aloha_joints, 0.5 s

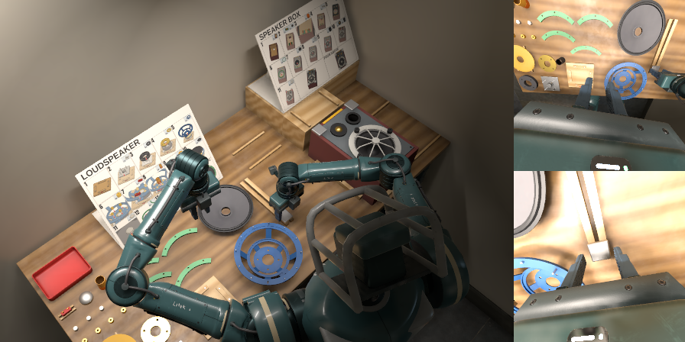R joints 85 13 -97 82 -94 81 46, 478 -11 46, 0 0 -100, 40 -92 0, 52. L joints 115 57 -87 105 110 -109 -114, 408 271 311, 1 0 -100, 25 -97 0, 26. Torso joints 379. Base. Camera -285 357 1430, 55 -20 -81, -34 -94 0
[2.013, 0.998, -1.524, 1.828, 1.917, -1.901, -1.996, 0.23, 1.480, 0.232, -1.701, 1.430, -1.636, 1.406, 0.795, 0.47, 0.379, 0.000, 0.000, 0.000]

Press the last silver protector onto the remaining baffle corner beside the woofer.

[2.013, 0.998, -1.524, 1.828, 1.917, -1.901, -1.996, 0.23, 1.449, 0.231, -1.720, 1.421, -1.669, 1.369, 0.801, 0.47, 0.379, 0.000, 0.000, 0.000]
